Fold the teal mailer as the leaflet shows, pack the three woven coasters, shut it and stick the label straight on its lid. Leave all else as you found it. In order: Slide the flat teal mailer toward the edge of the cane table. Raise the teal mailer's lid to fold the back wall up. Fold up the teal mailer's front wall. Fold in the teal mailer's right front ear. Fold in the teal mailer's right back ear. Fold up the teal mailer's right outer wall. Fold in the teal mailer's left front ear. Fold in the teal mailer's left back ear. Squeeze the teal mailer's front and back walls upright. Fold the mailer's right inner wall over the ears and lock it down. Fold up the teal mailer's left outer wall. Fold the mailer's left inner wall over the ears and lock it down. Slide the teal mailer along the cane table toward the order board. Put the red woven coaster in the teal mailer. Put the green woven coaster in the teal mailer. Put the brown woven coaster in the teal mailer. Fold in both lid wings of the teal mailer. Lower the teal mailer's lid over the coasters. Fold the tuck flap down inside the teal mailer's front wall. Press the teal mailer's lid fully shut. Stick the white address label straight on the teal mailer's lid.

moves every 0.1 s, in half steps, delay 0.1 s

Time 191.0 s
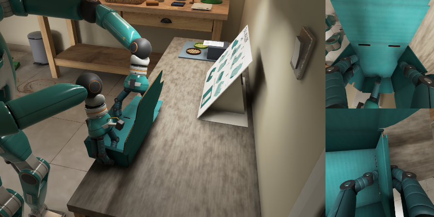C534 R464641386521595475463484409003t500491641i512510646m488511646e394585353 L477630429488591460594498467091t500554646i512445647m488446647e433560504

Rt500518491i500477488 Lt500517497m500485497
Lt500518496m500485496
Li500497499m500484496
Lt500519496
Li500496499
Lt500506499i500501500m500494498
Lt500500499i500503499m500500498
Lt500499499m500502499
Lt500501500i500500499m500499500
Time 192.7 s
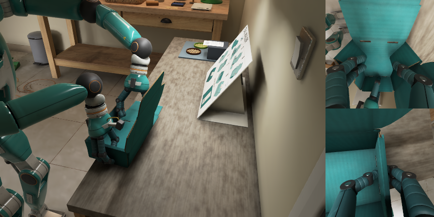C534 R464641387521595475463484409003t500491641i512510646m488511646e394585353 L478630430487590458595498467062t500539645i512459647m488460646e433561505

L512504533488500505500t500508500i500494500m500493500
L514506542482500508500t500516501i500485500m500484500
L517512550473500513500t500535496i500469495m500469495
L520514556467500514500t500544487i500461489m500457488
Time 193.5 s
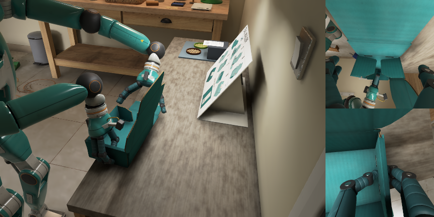C534 R464641387521595475463484409003t500491641i512510646m488511646e394585353 L483633446476570432594500467126t500593634i512407635m488408635e429573511

L498512495489500503500
L498510495489500503500t500501499
L497510494491500504500
L500506496
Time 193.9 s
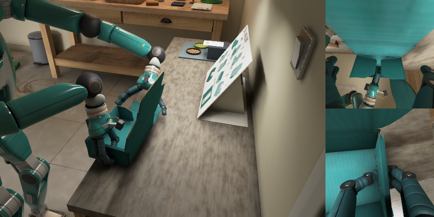C534 R464641387521595475463484409003t500491641i512510646m488511646e394585353 L483635445475563427594500467126t500595632i512406634m488406633e429577508

hold
hold
L500502500
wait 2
L500500500
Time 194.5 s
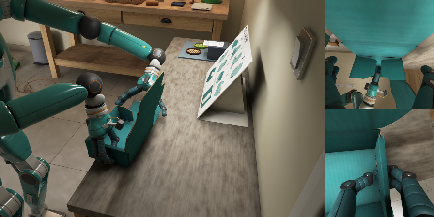C534 R464641387521595475463484409003t500491641i512510646m488511646e394585353 L482636444474562426594500467126t500595631i512406634m488406634e429578506

hold
hold
hold
L498502490
L494504481
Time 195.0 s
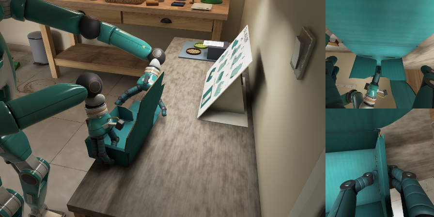C534 R464641387521595475463484409003t500491641i512510646m488511646e394585353 L482636444474562426594500467126t500595631i512406634m488406634e429578506

L491504475
L493504476
L493504476
L493504476
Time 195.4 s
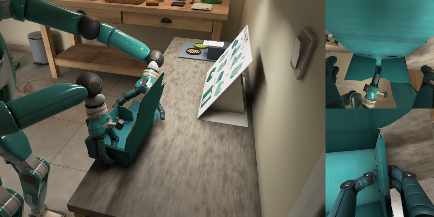C534 R464641387521595475463484409003t500491641i512510646m488511646e394585353 L480637438474562426594500467126t500595631i512406634m488406634e428578506

L494504477
Ri500477487m500486494 L493502478
L496502486
L498502495
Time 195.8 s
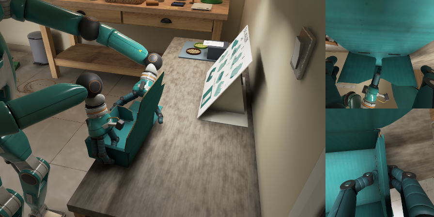C534 R464641387521595475463484409003t500491642i512510646m488511646e394585353 L479637434474562426594500467126t500595631i512406634m488406634e428579505

hold
hold
hold
hold
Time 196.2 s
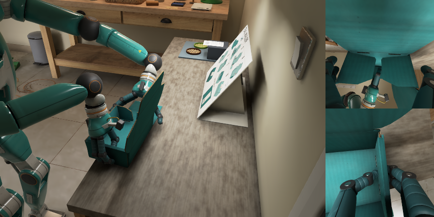C534 R464641387521595475463484409003t500491642i512510646m488511646e394585353 L479637434474562426594500467126t500595631i512406634m488406634e428579505

hold
L503498499
hold
L501498498
hold
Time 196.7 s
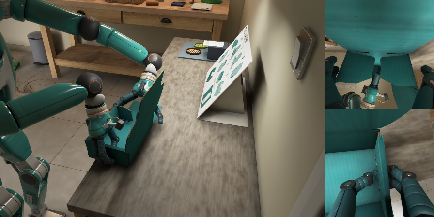C534 R464641387521595475463484409003t500491642i512510646m488511646e394585353 L479637434474562426594500467126t500595631i512406634m488406634e428579505

hold
hold
L500500500498496499500t500498502i500501501m500501501
L499500502498494499500t500492506i500506504m500506504
L498498504t500495504i500504503m500505503
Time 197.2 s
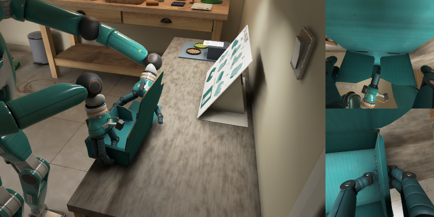C534 R464641387521595475463484409003t500491642i512510646m488511646e394585353 L479637434475562426595500468126t500595632i512406634m488406634e428579506

L499498502t500495504i500503502m500499499
L498498499t500498501i500503502m500502501
L497500501t500494503i500507504m500507504
L499500502t500486507i500514507m500515508
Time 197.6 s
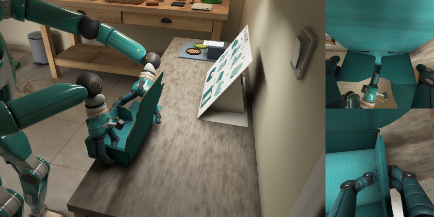C534 R464641387521595475463484409003t500491642i512510646m488511646e394585353 L479636434476562425595500470126t500589637i512410637m488408635e428579509

L499500502t500484507i500515506m500515507
L500498500t500480507i500517506m500518507
L498498499t500480506i500515505m500518507
Lt500481506i500515505m500515506
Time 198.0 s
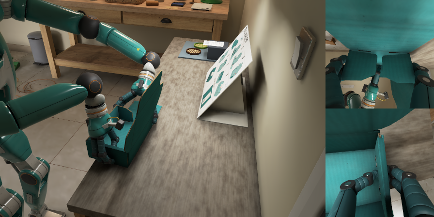C534 R464641387521595475463484409003t500491642i512510646m488511646e394585353 L478636435476562425595500470126t500576643i512424643m488421641e427578510

Lt500481507i500518507m500514507
Lt500488505i500512506m500508505
Lt500493504i500508505m500504504
Lt500495502i500506503m500503502
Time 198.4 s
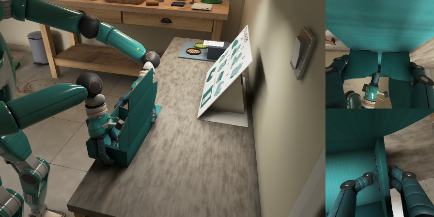C534 R464641387521595475463484409003t500491642i512510646m488511646e394585353 L478635435476562425595500470126t500573645i512426646m488425645e427578511

Lt500497501i500505502m500503501
Lt500498501i500504502m500502501
Lt500498501m500501501
R496508500502498501500t500514493i500482491m500490496 Lt500499501i500503501
R496504498503496499500t500505498i500494498m500496499 Lt500499500i500501500m500501500
R496500495505494498500t500499500i500501500m500501500 Lt500499500i500499499m500501500
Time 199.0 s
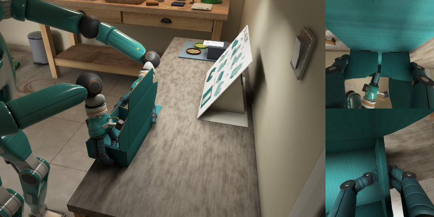C534 R464641387521595475463484408003t500490642i512510646m488511646e394585353 L478635435476562425595500470126t500576645i512425646m488422644e427578510

R497500496503494499500t500498500i500502500m500502500 Lt500501500i500498499m500499499
Rt500497500i500503500m500503500 Lt500503499i500497498m500497498
Rt500497500i500503500m500504500
R500500500501500498500t500492502i500507500m500508500 Li500498499
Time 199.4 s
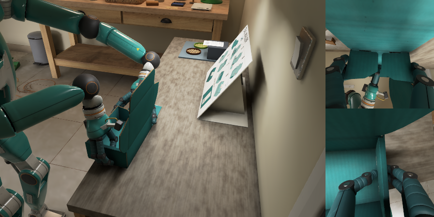C534 R464641386523595478466486407009t500487642i512513646m488513646e393585350 L478635434476562425595500470126t500579644i512423645m488420643e427578510

R506502497501500494500t500490503i500507500m500506500
R515502492499500486500t500489503i500505500
R518504492498500483500t500490502i500502500 Lm500501500
R517506493500500484500t500492502
